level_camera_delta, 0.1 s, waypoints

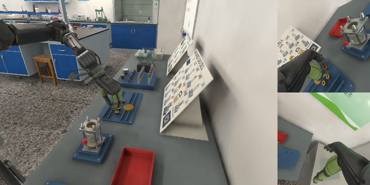R -298 43 43, 0 100 0, 90 0 -44, 96, tips 15 -12 123, 21 106 124, 4 106 125, -13 107 122, -28 104 102. L -108 388 589, 12 99 5, -85 8 52, 10, tips 16 -34 124, 23 -60 125, 6 -58 125, -10 -43 56, -22 -42 51. Base. Camera 467, 1 48 88, 100 -1 0

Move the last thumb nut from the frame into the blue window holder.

R500500500500500500500 L500510499499514500490t501486495i498508497m500506497r500500500l500500500
